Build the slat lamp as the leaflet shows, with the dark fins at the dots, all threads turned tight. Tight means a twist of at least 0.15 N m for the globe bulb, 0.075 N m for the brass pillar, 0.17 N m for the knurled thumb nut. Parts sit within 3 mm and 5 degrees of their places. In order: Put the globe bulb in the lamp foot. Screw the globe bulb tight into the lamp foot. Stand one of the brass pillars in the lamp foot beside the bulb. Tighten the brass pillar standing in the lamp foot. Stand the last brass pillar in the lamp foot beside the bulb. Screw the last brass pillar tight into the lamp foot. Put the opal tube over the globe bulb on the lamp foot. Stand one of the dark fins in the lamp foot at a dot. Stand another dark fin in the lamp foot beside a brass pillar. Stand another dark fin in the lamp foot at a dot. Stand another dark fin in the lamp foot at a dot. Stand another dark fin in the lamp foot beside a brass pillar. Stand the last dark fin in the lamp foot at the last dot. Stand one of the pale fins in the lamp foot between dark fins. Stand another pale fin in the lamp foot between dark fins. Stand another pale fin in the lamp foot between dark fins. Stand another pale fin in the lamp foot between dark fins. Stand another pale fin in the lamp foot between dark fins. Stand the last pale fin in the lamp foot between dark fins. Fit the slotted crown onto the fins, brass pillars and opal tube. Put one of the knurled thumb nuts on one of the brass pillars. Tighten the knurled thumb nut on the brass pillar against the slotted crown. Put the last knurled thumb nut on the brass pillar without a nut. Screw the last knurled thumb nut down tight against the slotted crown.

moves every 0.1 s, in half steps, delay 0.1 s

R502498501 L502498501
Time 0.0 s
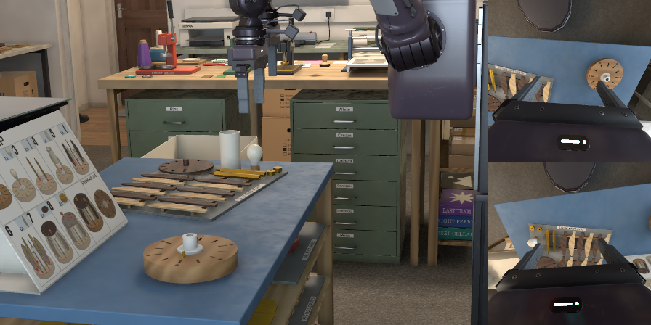C513 R515566745500600500472500404110e586470778 L504569666500600500472500404110e553487610

hold
L502498499
L501496496502498501500
L500494492505496503500
L500492485505496503500e514502490
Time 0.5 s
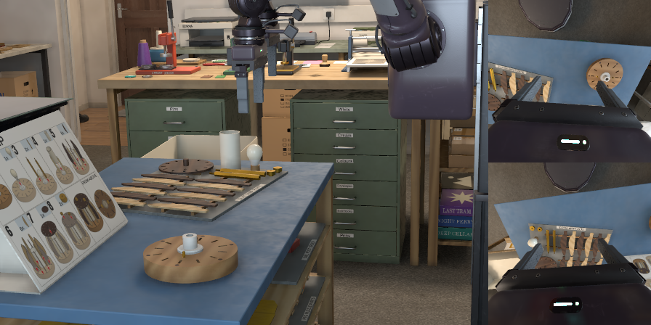C513 R515565745500600500472500404110e586470778 L504569666500600501473501404110e554487609

L499492484505494503500e517500489
L499492482507494502500e518506482
L498492480511492501500e520512477
L498492478513492502500e524516474
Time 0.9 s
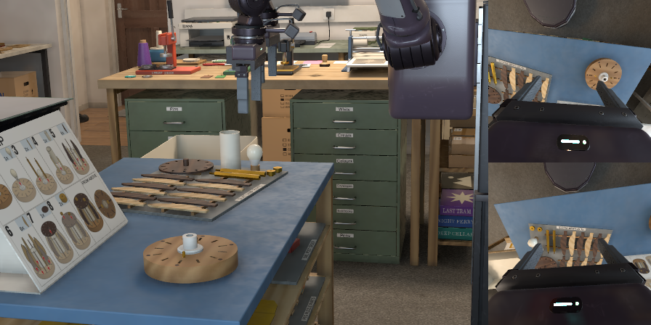C513 R515565745500600500472500404110e586470778 L503567661498600507477506403110e558489605

L498492478513492502500e525520472
L498494480515494502500e523524472
L499496482518494503500e524528470
L502498485518494503500e526534467
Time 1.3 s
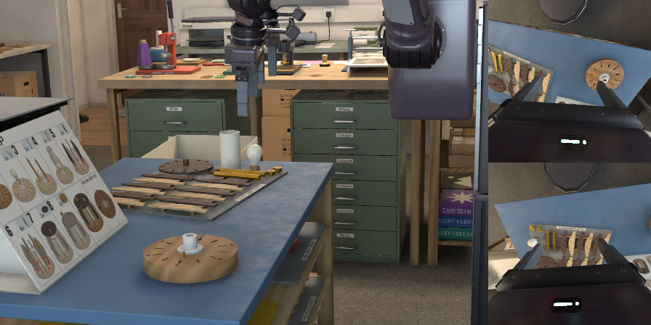C513 R515565745500600500472500404110e586470778 L502566656496598519482518403110e564494598

L503502491520496503500e522538469
L503504497521498502500e520544469
L503504503523500501500
L503506512525502501500e510554472
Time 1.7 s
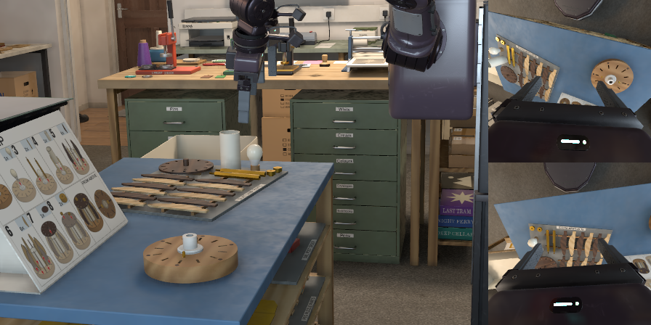C513 R515565745500600500472500404110e586470778 L502567654493594534484533407110e570503591

L504506520526504503500
L504506528526508503500
L505506538526510503500e493558483
L508506548526512503500e482566489
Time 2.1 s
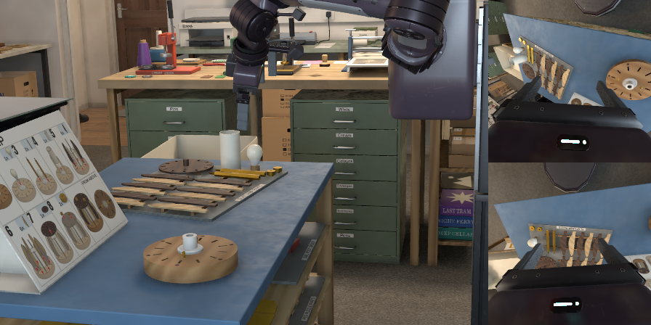C513 R515565745500600500472500404110e586470778 L502569659494585553480551416110e572515585

L508502556524518503500e472562491
L510500562522520504500e466556498
L513498567522522504500e461552503
L517494572520524505500e454546507
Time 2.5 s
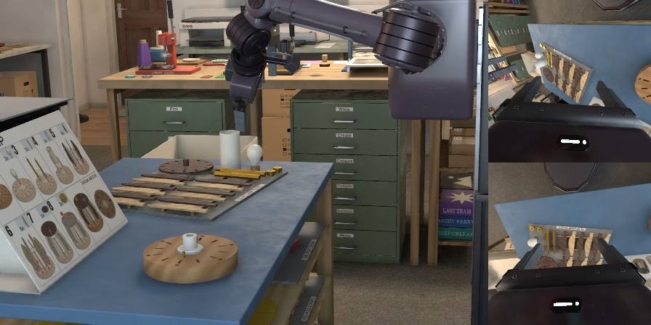C513 R515565745500600500472500404110e586470778 L503569672500573568468564431110e568528583

L520490573516524506500
L523490572515526508500
L525490572513528509500e449526519
L529490569509528508500e449508523
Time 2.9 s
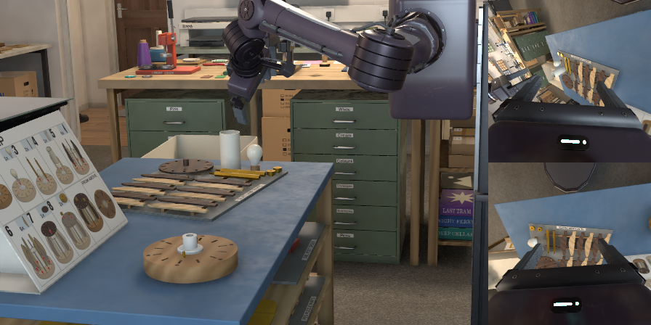C513 R515565745500600500472500404110e586470778 L507568688512564576452570448110e558537586

L530488566507528508500e448498528
L532490559503528510500e448492528
L532494553501526510500e453490531
L531494547501524510500e458486529
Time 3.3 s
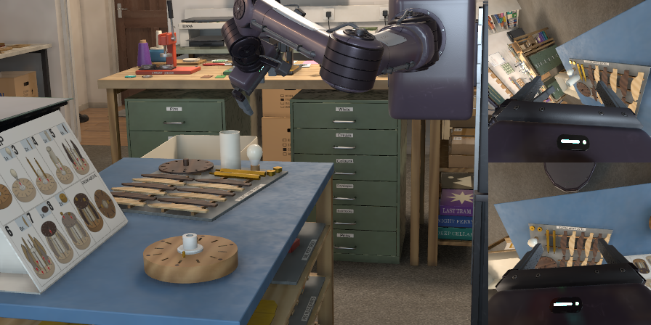C513 R515566745500600500472500404110e586470778 L513566702524563574437568462110e546537592

R504500501 L531498541499522511500e464480527
R504500501 L529500535495522512500e465472529
L527500529495520510500e469470528
L522502525495516510500e474472526
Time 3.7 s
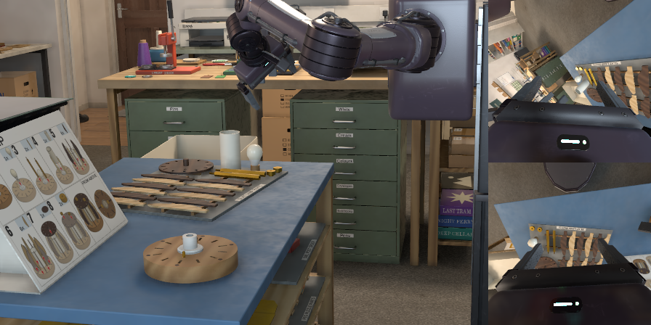C513 R515566745500600500472500404110e586470778 L519566710531567568426562473110e538533598

L520504519495514510500e481468522
L517506514493514510500e481470522
L514504511492512509500e483472520
L511504509493510506500e487474519
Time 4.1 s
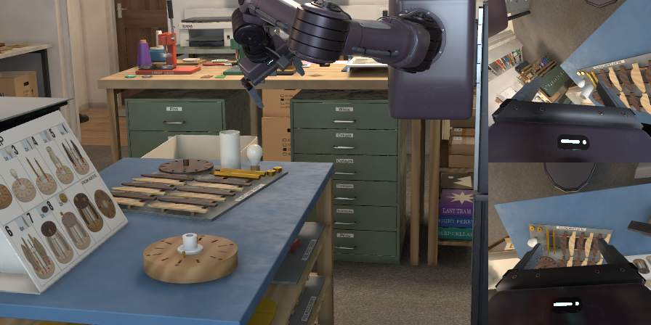C513 R515566745500600500472500404110e586470778 L522567714533572561419555479110e534526602

L510504505495508506500e492478515
L509504503495506506500e493482512
L507502502497504505500e497486509
L505502503497504503500
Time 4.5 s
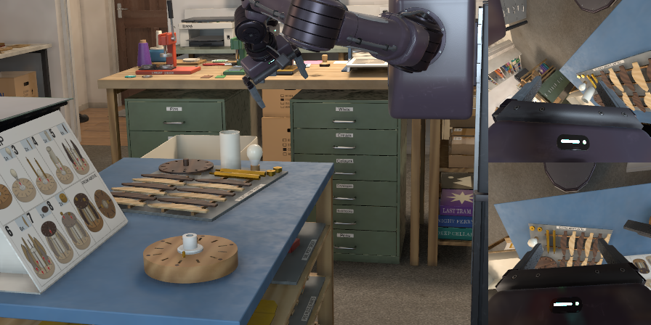C513 R515565745500600500472500404110e586470778 L524568715533576556416551481110e532521605

L503500503499502502500
hold
hold
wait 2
L504498501
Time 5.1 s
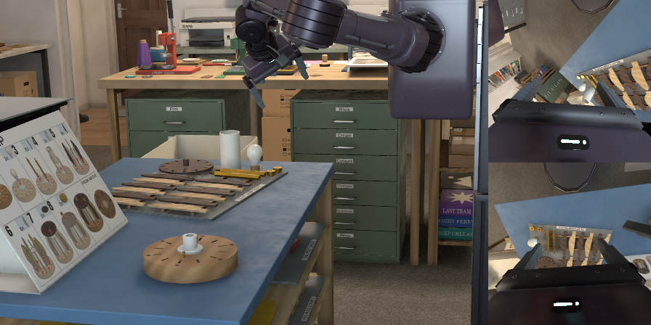C513 R515566745500600500472500404110e586470778 L524569715533577555415550482110e532520606

L507498502
hold
hold
hold
B500502500
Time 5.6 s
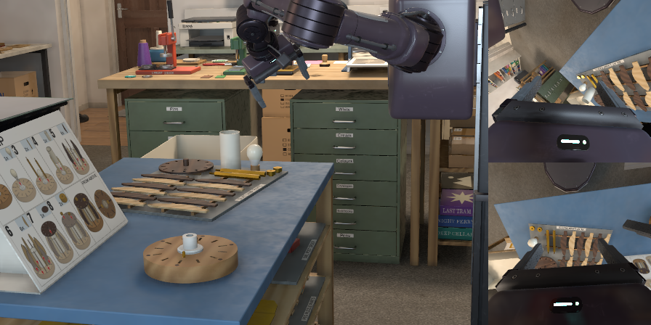C513 R515566745500600500472500404110e586470778 L524569715533577555415550482110e532520606

B501508502
B502516504
B504524506
B505532509
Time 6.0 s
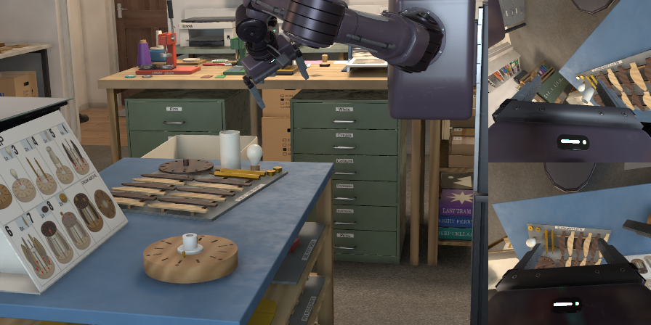C513 R514566742500600500472500404110e584470774 L523568713533577555415549481110e531520602

B505539511
B505545511
B506549512
B507553514
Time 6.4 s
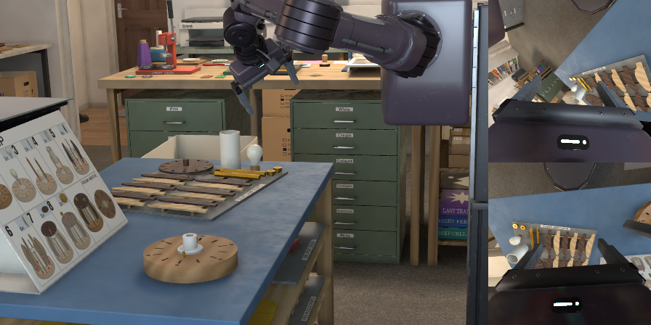C513 R505566723500600500475500403110e575470758 L515569694531577556416550479110e527520584

B507556515
B508558515
B508559515
B507558515
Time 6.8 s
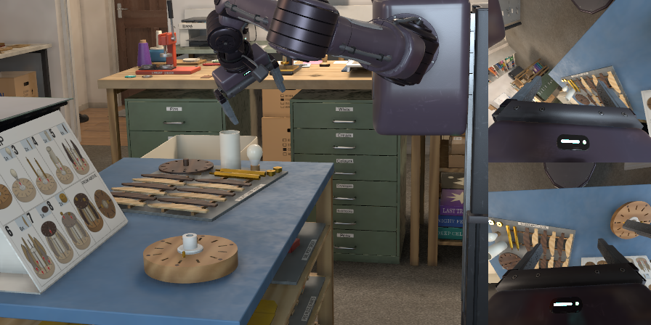C513 R495566695500600500479500402110e563470733 L506569666528577558417550475110e523520557

B507556514
B507552514
B506548513
B505543511
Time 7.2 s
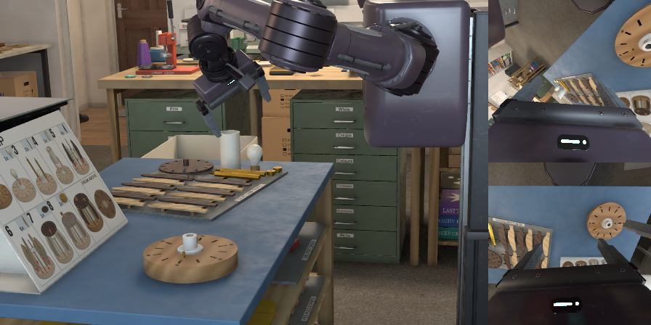C513 R485565665500600500484500401110e552470707 L498569637526576559418550472110e520520530

L504498505 B505537509
B504529508
B503522506
B502514503
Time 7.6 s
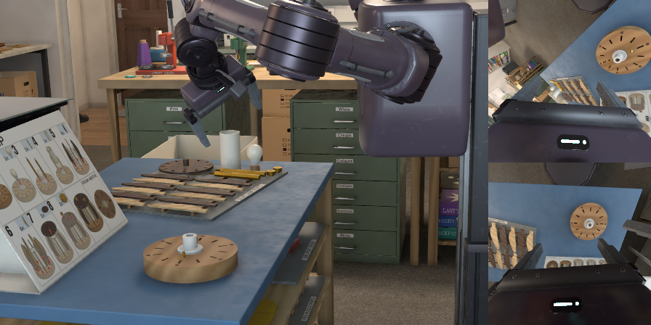C513 R480566646500600500487500401110e545470690 L493568618524576560419550469110e518520512

B501506501
hold
hold
hold
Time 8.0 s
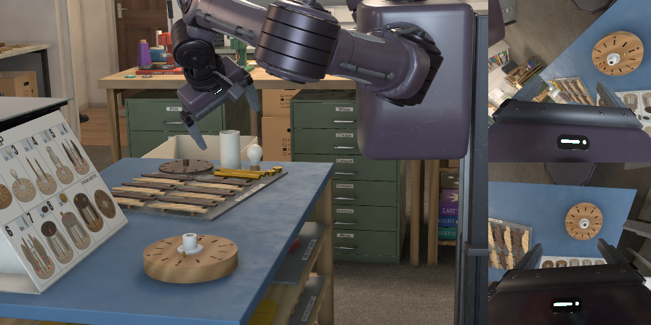C513 R479566642500600500487500401110e544470686 L493568614524577560419550468110e518520508

hold
hold
hold
hold
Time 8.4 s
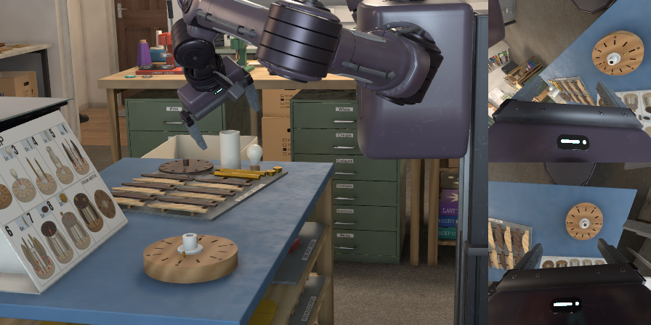C513 R479566642500600500487500401110e544470686 L493568614524577560419550468110e518520508

hold
R503502512500506500460
R506506519500514500460
R507512540498530501460
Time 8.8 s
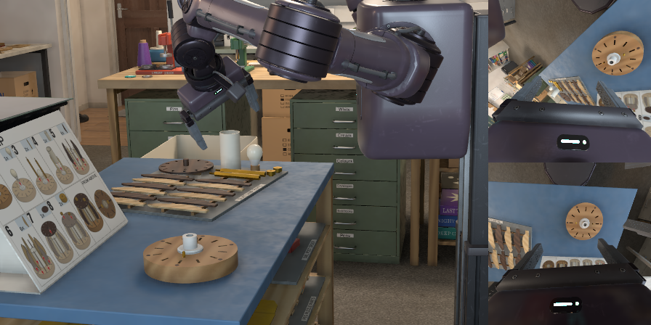C513 R479566643500600500486500401110e544470686 L493568614524577560419550468110e518520508

R509518560497546503500e495514560
R512524576497556503463e488530585
R514528583496562501500e485546596
R513528586496564501500e488556600
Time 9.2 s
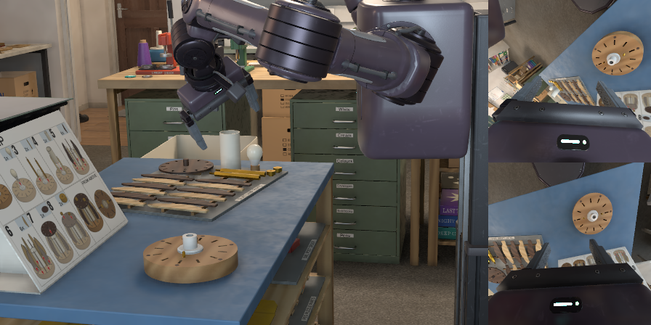C513 R480570654499600499455498411071e543474699 L493568614524577560419550469110e518520508

R512526584496564501500e491564597
R512526582498564501500e501562587
R512526582498564501500e510562576
R510524583498566501500e519554565
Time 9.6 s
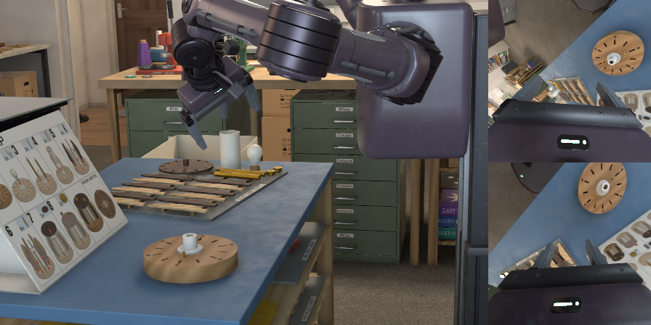C513 R482576673497600496418495443062e543487722 L492568615524577560419550468110e518520508

R510524585498566501500e528542552
R510526585498564501500e532536545
R510526583496564501500e532536538
R510524583496564501500
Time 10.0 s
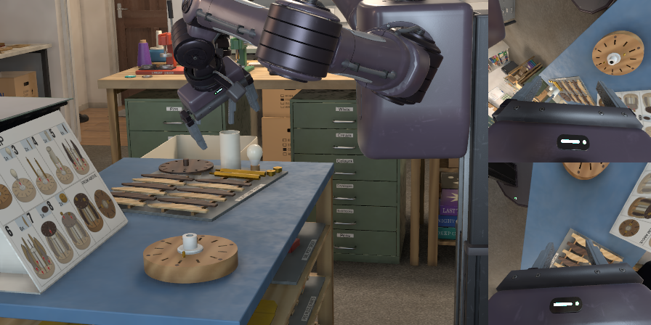C513 R484582692495600496401494491062e549498735 L493568615524577560419550468110e518520508

R510524583498564501500
R510524583498564501500
R508524583498564501500
R508524585498564501500
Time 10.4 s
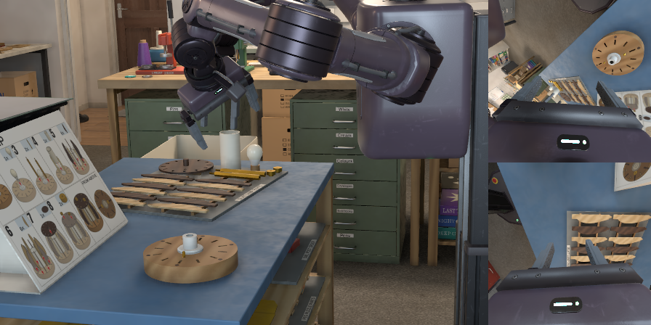C513 R485588711492600496408495540062e558507743 L493568615524577560419550468110e518520508

R512526584498564499500
R512526582496562499500
R512526584498562501500
R515526585498562501500
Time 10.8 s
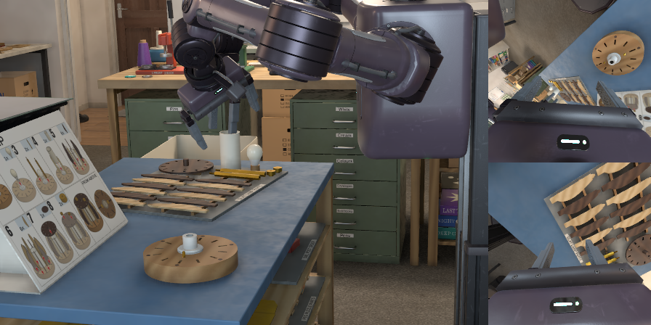C513 R487594730492600497439497579062e564516748 L493568615524577560419550468110e518520508

R516526583498562499500e514538511
R519526584498562499500
R519526584498562499500
R520524584498562499500
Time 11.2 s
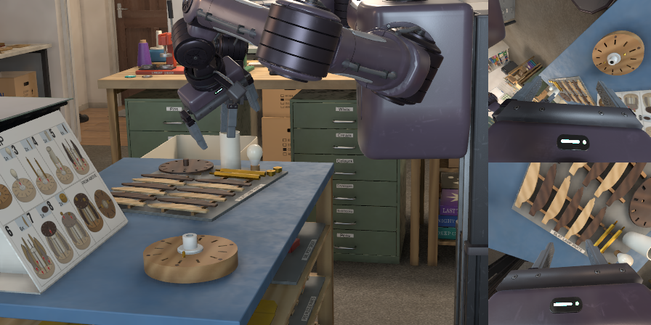C513 R490600749492600499483500598062e569524751 L493568615524577560419550468110e518520508

R524524582497562497500
R526522580497562497500
R528522581499562496500
R532522580499562496500e490514501
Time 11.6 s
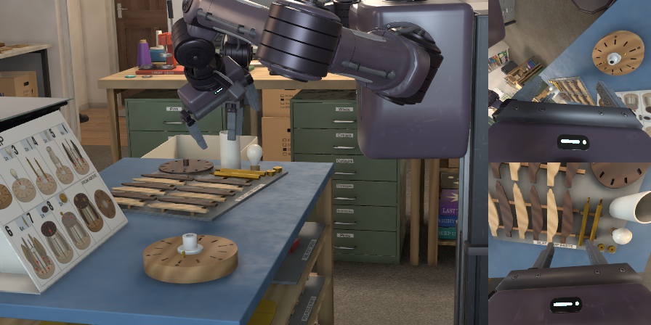C513 R495606768493600499531503595062e570527751 L493568615524577560419549468110e518520508

R534520580499562496500
R536520579499562496500
R532516574499558496500
R532514566501552496500
